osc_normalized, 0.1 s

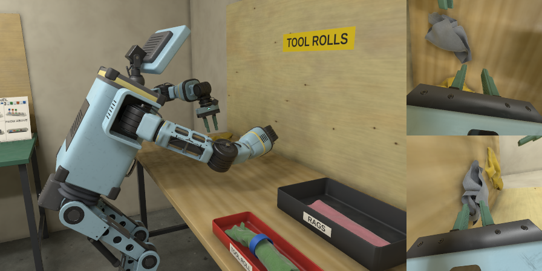R 639 -67 58, 3 87 -50, 1 50 87, 25. L 518 82 137, 17 -18 -97, -98 2 -17, 34. Base. Camera -137 -1403 501, 37 90 -24, 92 -38 -2

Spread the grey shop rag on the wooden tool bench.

[0.002, 0.013, -0.001, 0.000, 0.000, 0.000, 0.55, 0.000, 0.000, 0.000, 0.000, 0.000, 0.000, 0.38, 0.000, 0.000, 0.000]
